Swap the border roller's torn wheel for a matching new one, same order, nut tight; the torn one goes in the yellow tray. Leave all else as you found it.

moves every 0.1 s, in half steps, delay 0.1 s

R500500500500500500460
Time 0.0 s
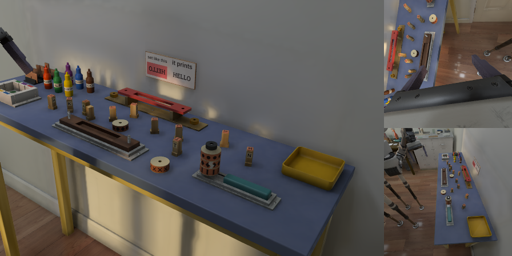C526 R408570432555583499477514404110e318585407

R518500497503510503460
R547500495507524508460
R579500494511534513460
R600500492511536513460
R609500488511536513500
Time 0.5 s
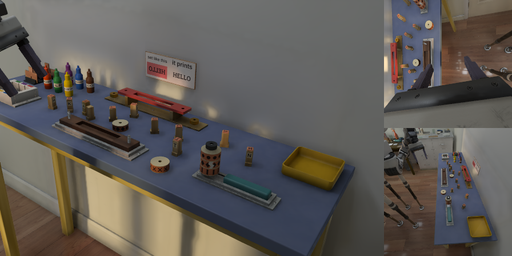C526 R420570432549587494459517410070e323579418

R610500490511536513500
R612500492511536513500e598422595
R612502492511536511500e609424583
R612502492512536510500
R612502492512536510500
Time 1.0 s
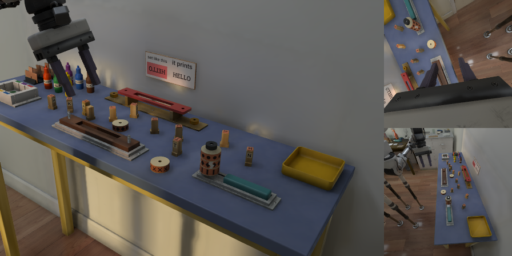C526 R449570430535593489430518431050e346559444

R613504493513536512500
R611506494511536513500
R611508494511536513500
R612510496512536510500
R612512496512536510500
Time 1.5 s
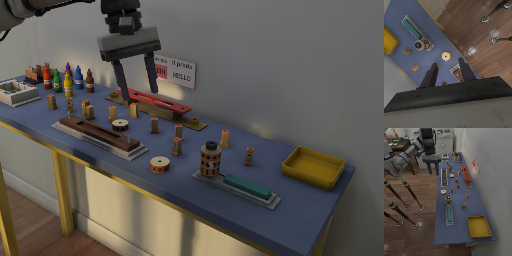C526 R478572428520597489410514459050e382545457

R612516496513536512500
R610526497513536512500
R606536498512536510500
R587548499511536511500
R558556501511536513500
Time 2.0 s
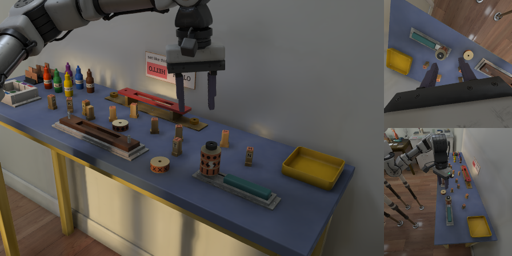C526 R507578427506600495400506492050e417541456

R531550503510526509500
R512532504505512502500
R503514503
R498506501500500500500
R500502500
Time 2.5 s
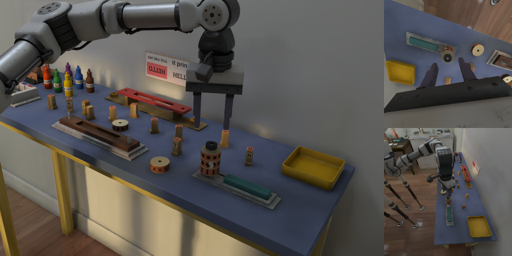C526 R512587427500600500400500508050e429544455

hold
hold
R501502502500502500500
R503516507500516500500
R504534511500532500500
R504544509500540500500
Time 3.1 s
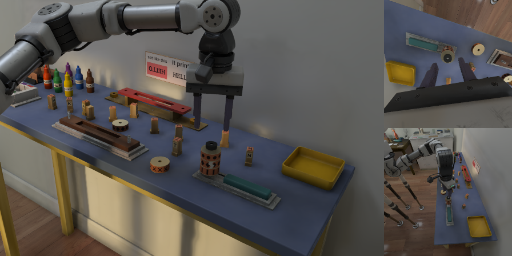C526 R513588428500600500401500512050e429545455

R501542504500540500500
R500534500500540500500
R500526500502540499500
R500518500502540499500
R500512500500544500500
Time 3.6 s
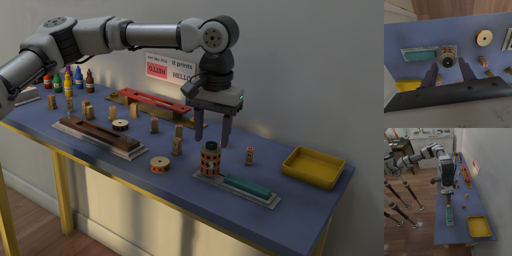C526 R513598429500600500412500547050e429552457

R500506500500564500500
R500502500500586500500
R500500500502596499500
R500500500502592499500
R500500500500560500500
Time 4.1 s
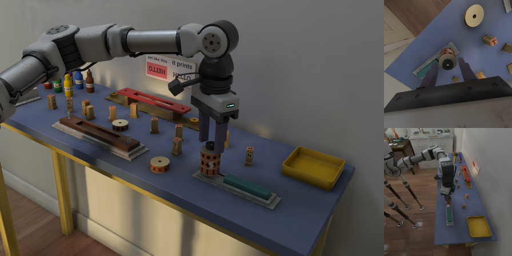C526 R513600429500600500457500590050e430557458

R500500500500524500500
hold
R500500500500500500465
hold
hold
hold
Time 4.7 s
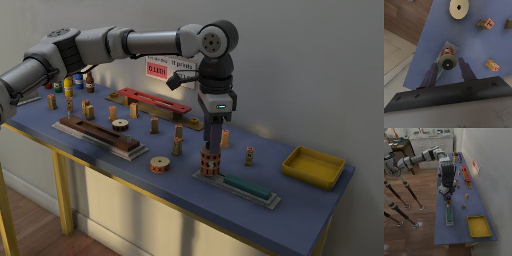C526 R513600429500600500483500598050e430558458

hold
hold
hold
hold
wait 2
R500500500500456500500
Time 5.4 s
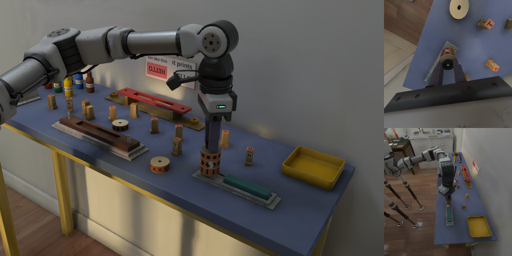C526 R513600429500600500483500598024e430558458

R500500500500412500500
R500500500498394501500
R500500500498392501500
R500500500498392501500
R500500500498392501500
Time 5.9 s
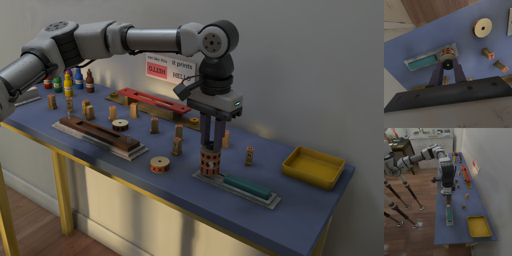C526 R513600429500600500418500557024e429554457

R500500500498392501500
R500500500498392501500
R500500500499392498500
R500500500499392498500
R500500500497392499500
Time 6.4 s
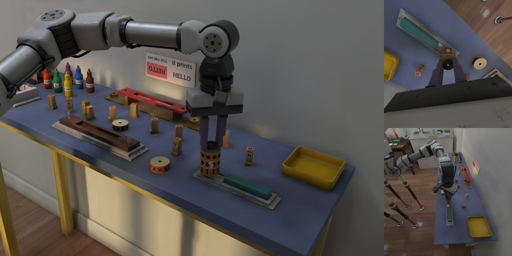C526 R513600429500600501407500464024e428548456

R500500500497392499500
R500500500497394499500e497488497
R502500499498394501500e501504502
R502500499498392501500
R500500500499392498500e498500501
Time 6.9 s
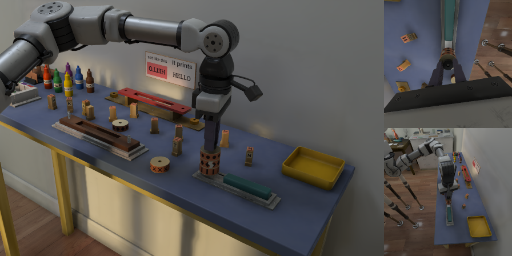C526 R513600429499600500476500403024e428544455

R500500500499392498500e497508503
R500500500497392499500
R500500500497392499500e499506503
R500500500499392498500e499506503
R500500500500392500500
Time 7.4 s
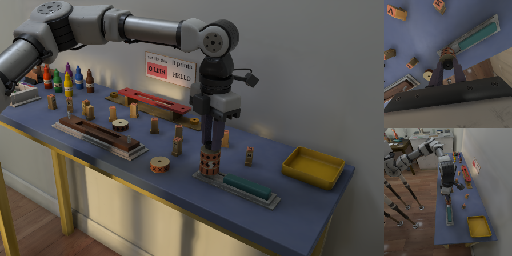C526 R513600429500600500567500426024e428544455

R500500500500392500500e500500500
R500500500500394500500e500510504
R500500500497394499500
R500500500497392499500e498500501
R500500500500392500500e501506502
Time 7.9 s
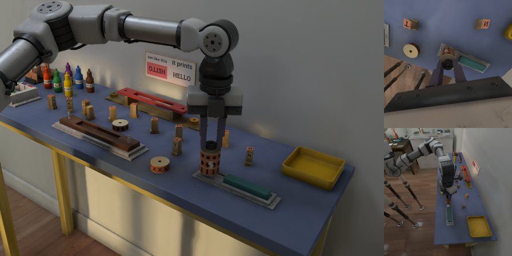C526 R513599429500600500599500514024e428543455

R502500499500392500500
R502500499500400500513
R500500500500436500500
R500500500500474500500
hold
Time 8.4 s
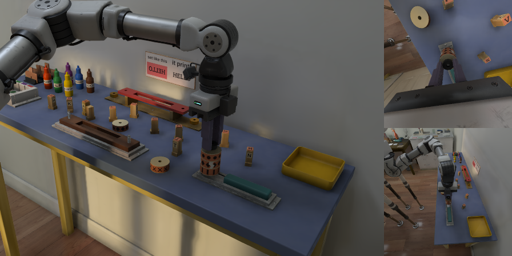C526 R513599429500600500562500579024e427541454

hold
hold
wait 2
R500502500500546500500
R500502500500592500500
R500502500500612500500
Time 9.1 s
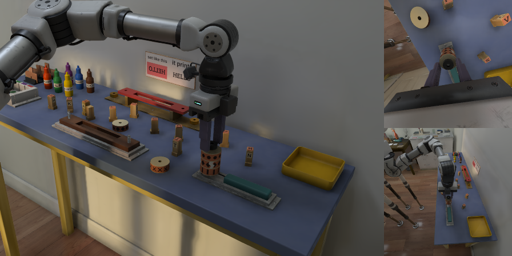C526 R513599429500600500570500572037e427541454

R500500500502614499500
R500500500502614499500
R500502500502614499500
R500502500502614499500
R498502501500614500500e503530507
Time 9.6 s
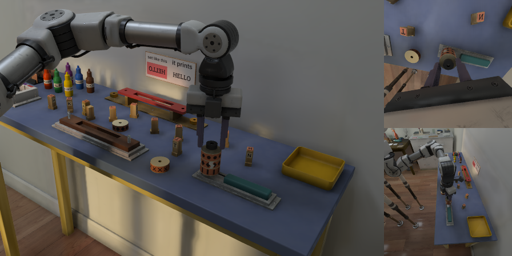C526 R513600429500600500597500478037e428549456

R500500500500614500500
R500502500502614499500
R500502500502614499500
R500500500502612499500
R500500500502612499500
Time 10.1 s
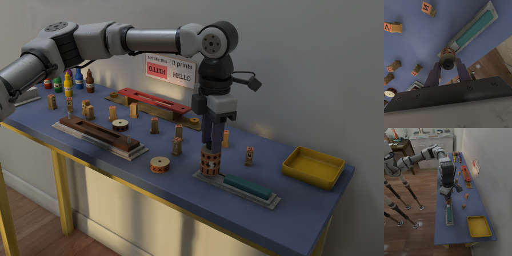C526 R513600429500600500531500405037e429555458

R500500500500614500500e504508500
R500500500500614500500e499490498
R500500500502614499500
R500500500502614499500
R500500500502614499500
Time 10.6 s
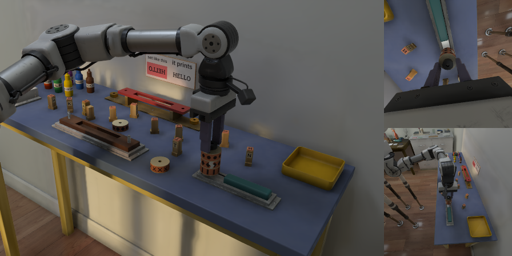C526 R513600429500600500435500424037e430556458

R500500500502614499500e499490498
R500500500500614500500
R500500500501614502500
R500500500502614499500
R500500500502614499500e497488499
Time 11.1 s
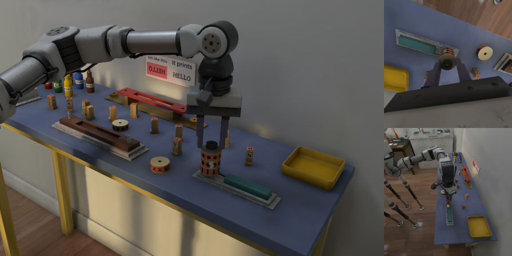C526 R513600429500600500401500517037e430558458

R500500500502614499500
R500500500502614499500
R500502500500614500500
R500500500500612500500
R500500500502606499500
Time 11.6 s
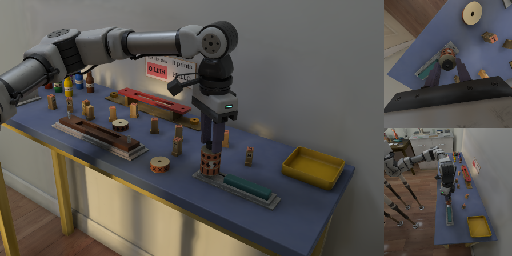C526 R513600429500600500464500593037e430559458

R500500500502568499500
R500500500
R500500500500504500500
R500500500500500500485
hold
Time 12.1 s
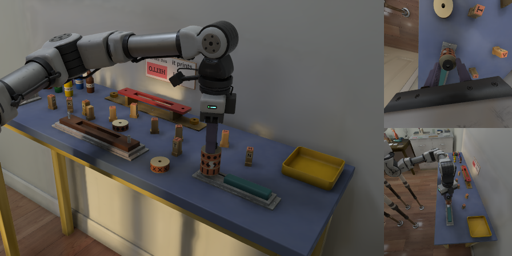C526 R513600429500600500513500599037e431561458

hold
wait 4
R500500500500500500497
hold
hold
R500500500500454500500
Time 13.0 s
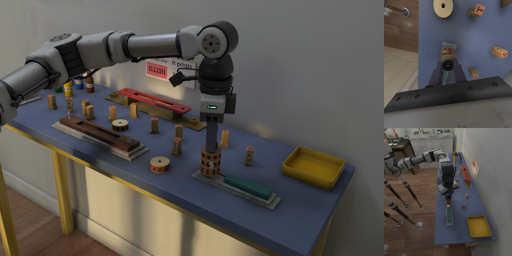C526 R513600429500600500513500599024e431561458

R500500500498410501500
R500500500498388501500
R500500500498386501500
R500500500498386501500
R500500500498386501500
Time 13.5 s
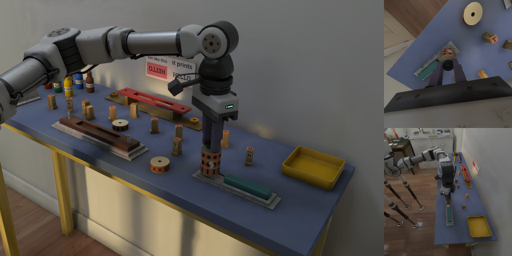C526 R513600429500600500444500583024e430557458

R500500500498386501500
R500500500498386501500
R500500500498386501500
R500500500500386500500
R500500500500386500500
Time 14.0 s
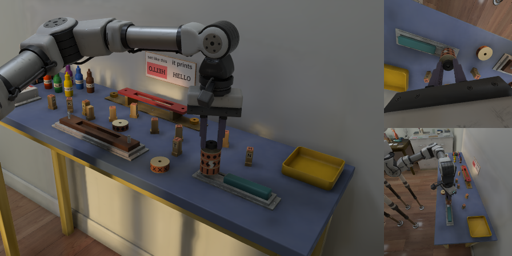C526 R513600429500600500400500495024e429552457

R500500500497388499500
R498500501497388499500
R500500500497386499500
R500500500500386500500e496484495
R500500500500386500500e499496498
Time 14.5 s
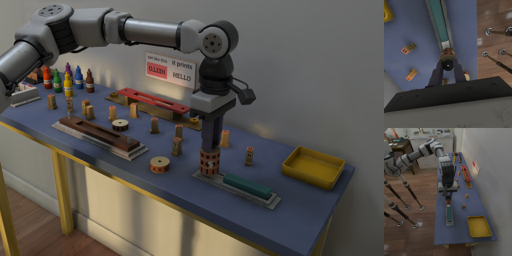C526 R513600429500600500452500412024e428545455

R500500500498386501500
R500500500497386499500e499506503
R500500500499386498500e499506503
R500500500500386500500e498500501
R500500500498386501500e501506502
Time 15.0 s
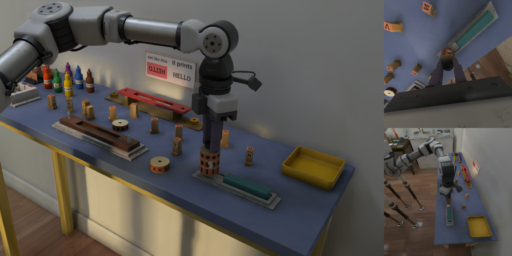C526 R513600429500600500550500414024e428544455

R500500500497386499500
R500500500499388498500e497494499
R500500500500388500500e501504502
R502500499498386501500
R500500500497386499500
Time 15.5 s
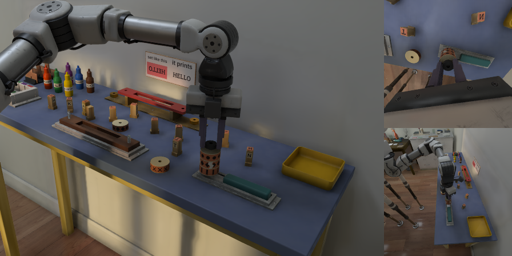C526 R513600429500600500600500498024e428544455

R500500500500386500500e496474491
R500500500500394500512
R502500499500432500500
R500500500500474500500
hold
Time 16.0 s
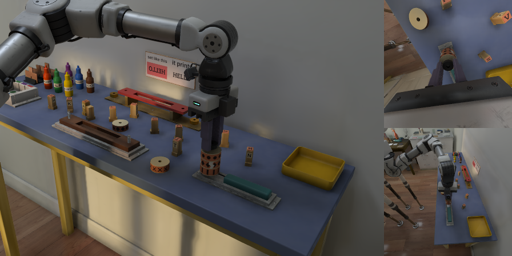C526 R513600429500600500564500577024e427538453

R500500500500500500500
hold
hold
hold
R500500500500546500500
R500500500500592500500
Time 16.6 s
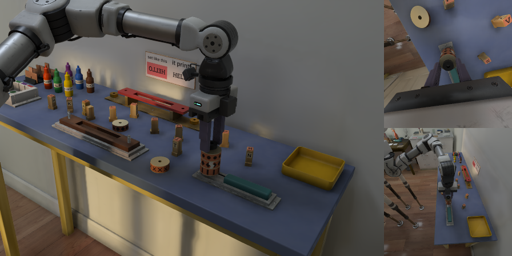C526 R513600429500600500562500578036e427538453

R501500502502612499500
R501500502502612499500
R500500500502614499500
R500500500502614499500
R500500500502614499500
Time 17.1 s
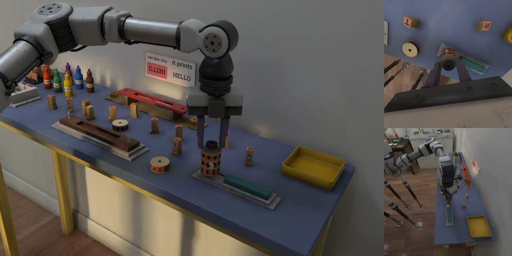C526 R513600429500600500600500497036e428545455

R500500500502614499500
R499500498500614500500
R500500500500614500500e507532506
R500500500502614499500
R500502500502614499500
